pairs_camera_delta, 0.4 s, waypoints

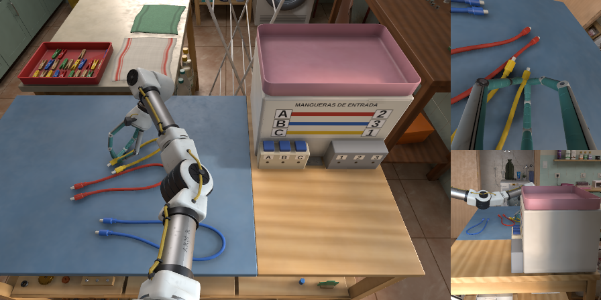R -368 27 942, -55 78 30, -62 -62 48, 6, tips 0 -14 197, 6 6 197, 0 5 194. Camera 771, 0 -61 -79

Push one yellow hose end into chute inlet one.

position x=+8 y=-7 z=-11 rotation rx=+0.1 ry=+0.1 rz=+0.0 grip=+42 thumb thumb_x=+0 thumb_y=+33 thumb_z=-15 index index_x=-37 index_y=-24 index_z=-23 middle middle_x=+31 middle_y=-23 middle_z=-21
